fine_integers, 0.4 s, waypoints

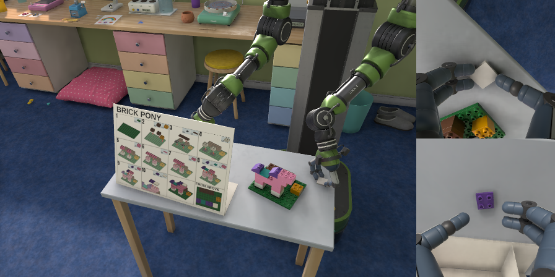R 397 -420 47, 0 0 -100, -15 99 0, 43, tips 0 -30 129, 12 30 130, -12 29 130. L 433 25 2, 4 3 -100, 81 59 5, 27, tips 0 22 128, 12 -22 131, -12 -23 131. Base. Camera 1244 -96 848, -72 -26 -65, -30 95 -5
39684,-42035,4702,2396,-31310,-45,4285,0,-3045,12927,1151,2963,13047,-1151,2938,13049,43284,2473,201,14127,27792,739,2684,0,2154,12808,1152,-2226,13074,-1152,-2256,13104,0,0,0

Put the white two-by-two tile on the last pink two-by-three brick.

39695,-42035,4700,2396,-31308,-44,4256,0,-3050,12921,1151,2972,13038,-1151,2965,13059,49667,-4251,12515,15491,27030,708,1186,0,1657,12641,1152,-1724,12873,-1152,-1778,12893,13,-3,0
